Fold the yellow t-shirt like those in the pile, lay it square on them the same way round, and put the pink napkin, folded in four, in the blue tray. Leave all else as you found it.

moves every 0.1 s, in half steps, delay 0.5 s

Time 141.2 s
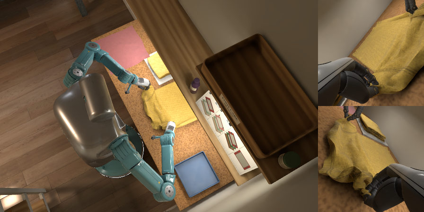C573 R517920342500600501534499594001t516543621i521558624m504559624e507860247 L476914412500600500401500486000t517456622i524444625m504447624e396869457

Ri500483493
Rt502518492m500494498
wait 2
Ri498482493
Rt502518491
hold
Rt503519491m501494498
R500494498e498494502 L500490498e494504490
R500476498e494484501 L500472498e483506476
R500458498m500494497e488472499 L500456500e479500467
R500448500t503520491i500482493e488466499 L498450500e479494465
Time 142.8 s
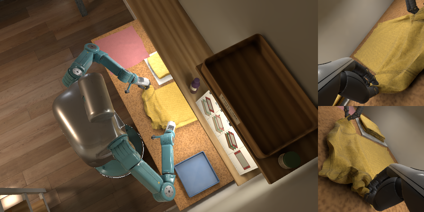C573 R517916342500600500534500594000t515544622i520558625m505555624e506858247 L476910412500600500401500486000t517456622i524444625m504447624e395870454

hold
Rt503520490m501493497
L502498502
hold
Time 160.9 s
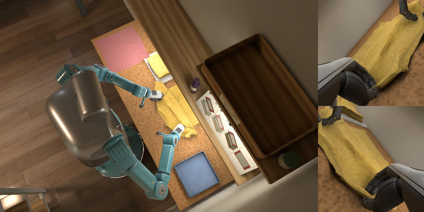C573 R530920338500600500564500576010t516538622i521560624m504565624e497859250 L496920393500600500402500478001t516457620i520443623m504440623e408878424

Rt501516493i499485495m501497499 Li499516494m500504499
Lt502482492i498516494m500503499
Rt502517493i499484494m500497500 Li498517494m500503499
Rm500496499 Li499517493m500503499
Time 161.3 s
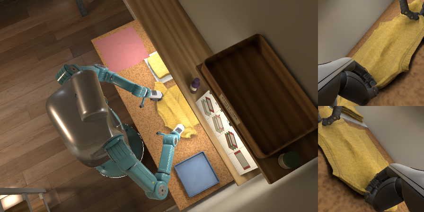C573 R530920338500600500564500576000t517545620i521558623m504558622e497859250 L496920393500600500402500478000t517457621i521442624m504442623e408878424

Rt502518492i498483493 Lt503481491i499518493m501504499
Lt502480491
Ri499482493m500496499
Rt503518491 Li500519492m500504498
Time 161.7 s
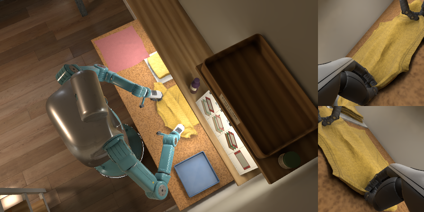C573 R530920338500600500564500576000t517545621i522558625m505556622e497859250 L496920393500600500402500478000t516456621i521443625m504445623e408878424

Rt503519491 L500502500t504479490
Ri499481492m500495498
Ri499481492
hold
hold
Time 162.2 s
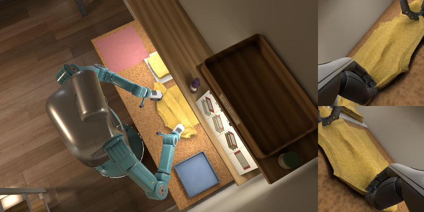C573 R530920338500600500564500576000t516545621i520558625m505555623e497859250 L496920393500600500402500478000t515456622i519443625m505446623e408878424

hold
R494496499 L494496499
R487490495 L486490497
R481484492 L481484494
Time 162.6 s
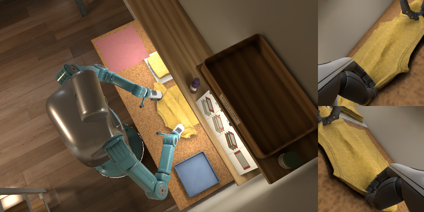C573 R530920338500600500564500576000t515545622i519558625m504554623e497859250 L496920393500600500402500478000t513456622i517443625m504446623e408878424

R475480490 L477480493
R474478490 L473480492
R472478490 L471478492
R472478490 L474478490
R474480490 L475478492e494498509
R481482494 L479484493
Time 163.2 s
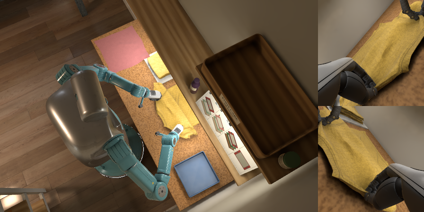C573 R528918337500600500564500576000t515545622i519558625m504554623e497858248 L494918392500600500402500478000t513456622i517443625m504446623e407878424

R485488495 L485488495
R491492496 L493494496
L498496500
hold
